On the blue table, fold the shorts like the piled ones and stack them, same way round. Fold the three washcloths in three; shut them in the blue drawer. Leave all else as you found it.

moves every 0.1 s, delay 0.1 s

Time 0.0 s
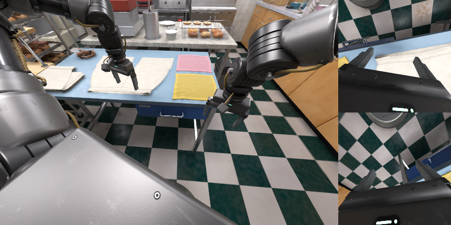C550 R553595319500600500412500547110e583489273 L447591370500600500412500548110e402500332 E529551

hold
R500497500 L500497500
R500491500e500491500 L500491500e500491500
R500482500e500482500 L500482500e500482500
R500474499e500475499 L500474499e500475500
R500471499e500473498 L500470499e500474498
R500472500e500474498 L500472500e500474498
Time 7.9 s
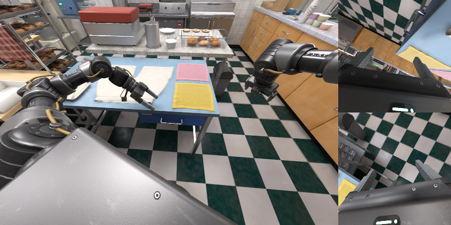C550 R621602367547582533558500419110e597522288 L492609355577558476516519597110e387574335 E529551

L581480460521536484500e564509541
L578477454523537484500e570498541
L571477450524537485500e571488537
L563478448525537487500e573477533
L554481447526537488500e572468527
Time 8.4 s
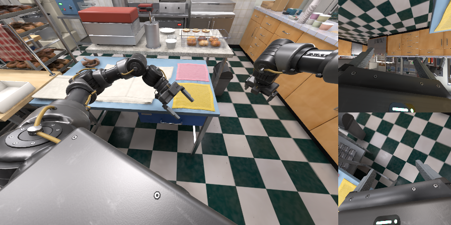C550 R621602367547582533558500419110e597522288 L528599333568554451569475568110e420573354 E529551

L545485447527537489500e573460522
L536490449527536491500e569456514
L528493453527535493500e567451507
L521498459526533494500e561446500
L514502466525532496500e556443494
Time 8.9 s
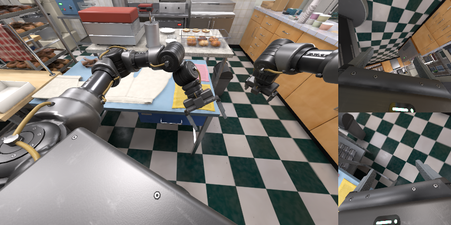C550 R621602367546582533558500419110e597522288 L545595310543571444585447500110e453551361 E529551

L509505472525531497500e553444488
L504507480524529499500e548446483
L501509487524527500500e543448479
L498510493523526501500e539451476
L496509498521524502500e535454473
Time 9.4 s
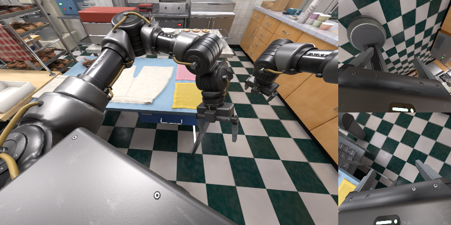C550 R621602367547582533558500419110e597522288 L547599301519591464567461436110e476525353 E529551

L495508503519521503500e531457471
L494506507518518504500e526462472
L494504509517516504500e523467472
L494503510515515504500e520472474
L495502511513512504500e516476476
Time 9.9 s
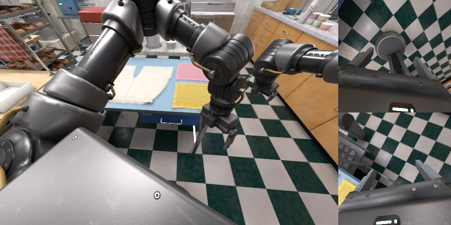C550 R621602367547582533558500419110e597522288 L545601304506599485548484414110e489507340 E529551

L495501511511510504500e513480479
L496501510509508503500e510484482
L497500508507506502500e508488486
L498500505505504502500e506492490
L498499503e503496495
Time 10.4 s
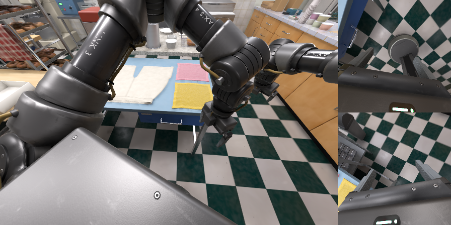C550 R621602367547582533558500419110e597522288 L543602308501600499536499407110e494500332 E529551

L499500501501501501500e501498498
L500500501500501500500
hold
hold
hold
B500500503
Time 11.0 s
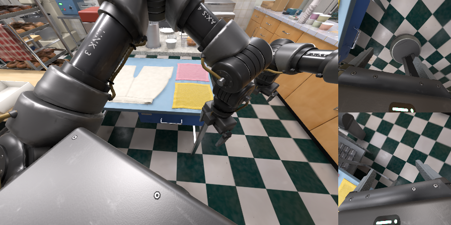C550 R621602367546582533558500419110e597522288 L543602309500600500535500406110e494500331 E529551

B500500511
B500500522
R498499501 L498500500 B500500534
B500500544
R497499502 B500500553
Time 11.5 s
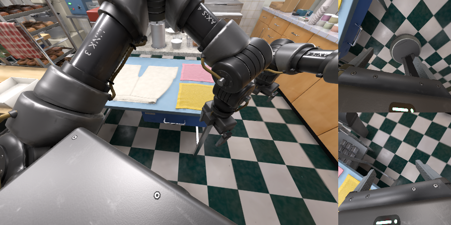C550 R621602367546582533558500419110e595522290 L543602309500600500535500406110e491500331 E529551

B500500561
B500500567
L499500500 B500500574
R499500500 B500500579
L499500500500499500500 B500500582
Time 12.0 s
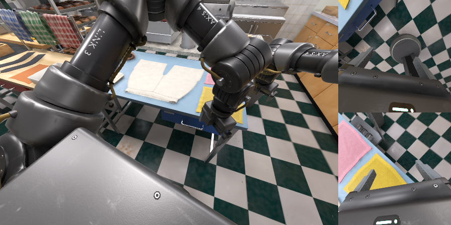C550 R620602368546582533558500419110e594522291 L542602309500600500535500406110e490500331 E529551

L499499500 B500500583
B500500583
B500500581
B500500578
B500500572
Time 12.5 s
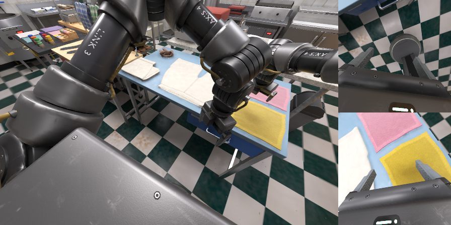C550 R620602368547582533558500419110e596522288 L542602309500600500536500407110e494499331 E529551

B500500566
B500500559
B500500550
R501500499 L501500499 B500500541
B500500530
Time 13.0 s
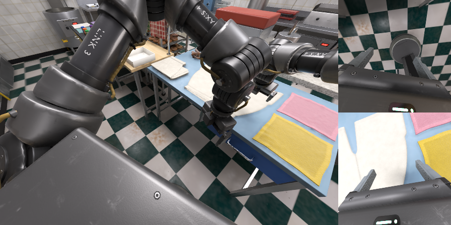C550 R620602368547582533558500419110e595522289 L543602309500600500536500407110e492500331 E529551

R502500498 B500500519
L501500499500501500500
R502499498 B505500503
L501500499 B513500503
B522500507
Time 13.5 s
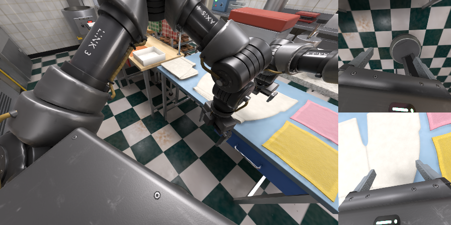C550 R621601367547582533558500419110e597522290 L543601309500600500535500406110e494500333 E529551

B531500511
B541501515
B548501518
B554501519
B560501520
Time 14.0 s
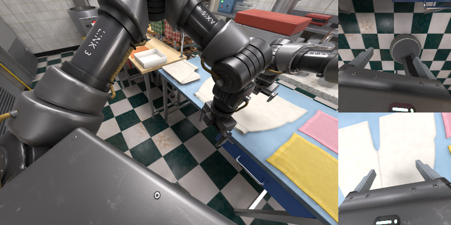C550 R621601367547582533558500419110e598522291 L543602308500600500535500406110e495500334 E529551

R500501501 B565501523
B568502524
R499501502 B571502525
B571502525
B571502524
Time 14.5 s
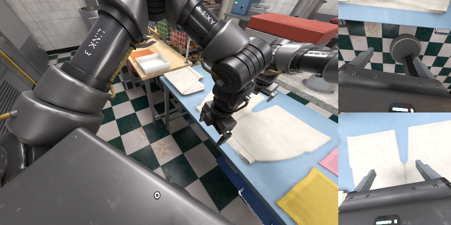C550 R621602367546582533558500419110e598522292 L543602308500600500535500406110e494500334 E529551

B569502524
B567501522
B563501521
B557501520
B550501519
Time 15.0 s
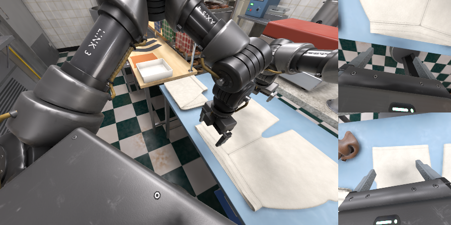C550 R621602367546582533558500419110e597522291 L543602308500600500535500406110e494500333 E529551

R499498498 B542501515
B534501512
B525500508
B515500504
B507500502
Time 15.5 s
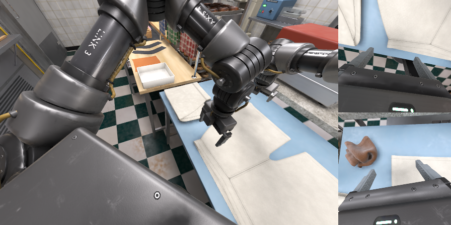C551 R621602367546582533558500419110e597522288 L543602308500600499535500406110e494500331 E529551

hold
R499498498
hold
hold
hold
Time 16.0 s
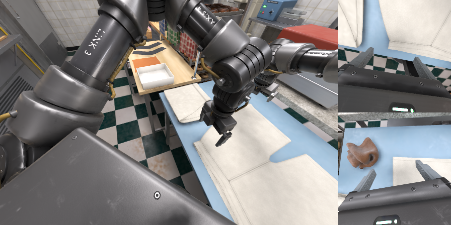C550 R621602367547582533558500419110e597522288 L543602308500600500535500406110e494500331 E529551

hold
hold
E498500
E481502
E451505
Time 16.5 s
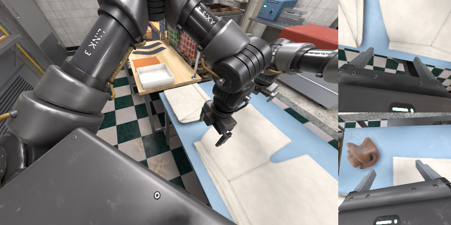C550 R620602368546582534559500419110e597522288 L542602309500600500536500407110e493500331 E528551

E417509
E392511
E385512
E398511
E429507
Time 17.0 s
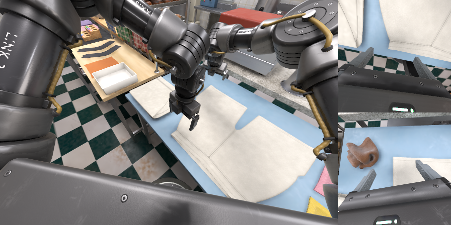C553 R548601407527582550588500453110e562521325 L504601319500600500573500432110e450499318 E502553

hold
hold
hold
hold
hold
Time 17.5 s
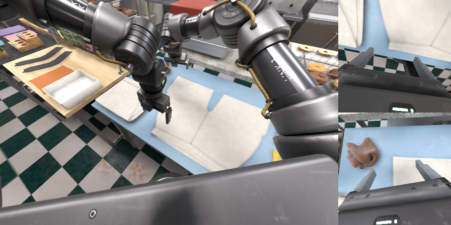C554 R514600412517582555596500470110e543521334 L488600318500600500585500447110e435498307 E491554

hold
R502511502500501500487 L500512498500500500487
R503523504500502500474e501523507 L500523496500500500474
R504532506500503500500e501533509 L500532495
R505533507500503500474e501534508 L501532496500500500481
R505532506500503500500e500533506 L501532496
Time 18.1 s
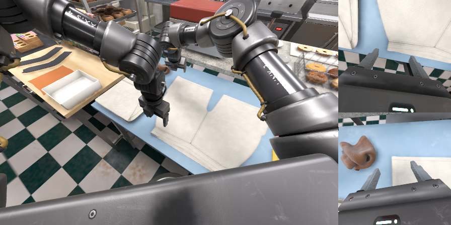C554 R516611414519582554594500467071e543531337 L488611317500600500585500447071e437506311 E491554

R504530505500503500487e498532504 L500530495500500500487
R504530504501503500500e499531503 L500530494
R504532505501502500487e496532503 L500531495500500500487
R504532506500502500500e494532501 L501531496
R504530506500502500500e492530498 L501530496
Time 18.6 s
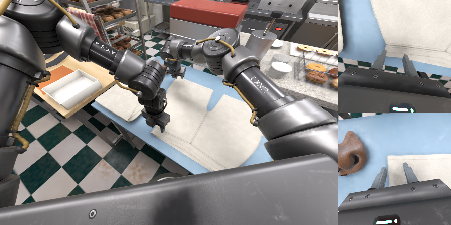C554 R518626417521582553593500463045e542547338 L488626315500600500585500447046e440517316 E491554

R503519503500502500500e493520499 L501520496
hold
hold
R500498499
hold
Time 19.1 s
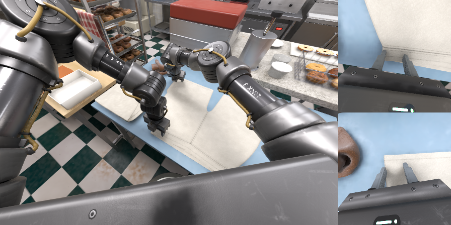C554 R519631418522582553592500461045e540552338 L488631314500600500585500447046e442521317 E491554

hold
R500501501 L499501500
R500502501 L499503500
R500503500 L500504500
R500504500 L500505500
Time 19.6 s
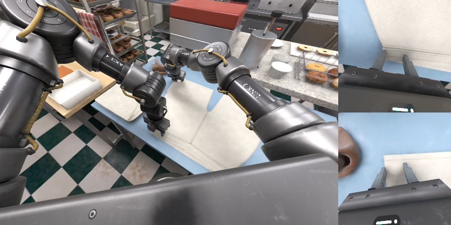C554 R519631418522582553592500461046e540552338 L488632314500600500584500447046e442522317 E491554

R501504501 L500505501
R500500500 L500500500
hold
hold
hold
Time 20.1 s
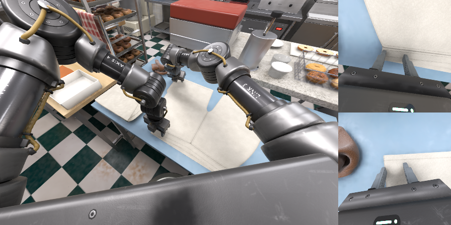C554 R519631418522582553592500461046e540552338 L488632314500600500584500447045e442522317 E491554

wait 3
R500501500
R501502500 L500501501
R501503501 L500502501
L500503500
hold
R501503501
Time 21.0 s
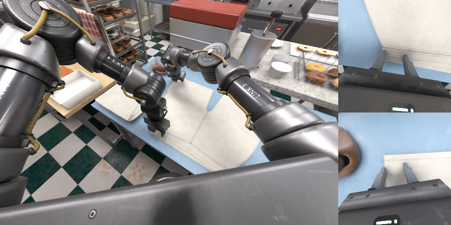C554 R519631418522582553592500461045e540553338 L488633314500600500585500447045e442523318 E491554

R501504501
L500503501
R501504502
L500502500
hold
R501504502
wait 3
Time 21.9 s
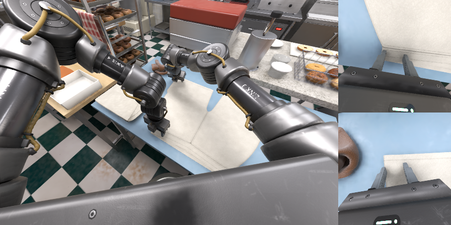C554 R519631419522582553592500461045e539553338 L488633314500600500585500447045e442523318 E491554

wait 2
R501503501500500500495 L501503500500501500495
R502504501
R503504501500500500490 L502503499500500500490
R503504500 L503502499500500500490
R503504500500500500497 L502502499499500500497
R504504500 L502503498
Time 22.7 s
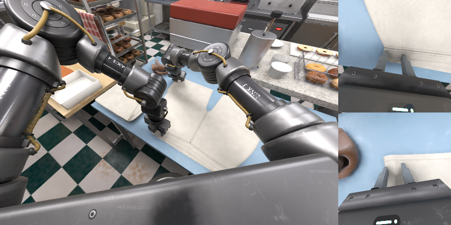C554 R520631418523582553592500461033e541552339 L489633314500600500584500446033e442523318 E491554

R504504500500500500495 L502503498499500500495
R504503499 L503503498
R503504499499500501496 L503503498500500501496
R503504500 L503502498
R503504500499500500496 L502502498500500500495
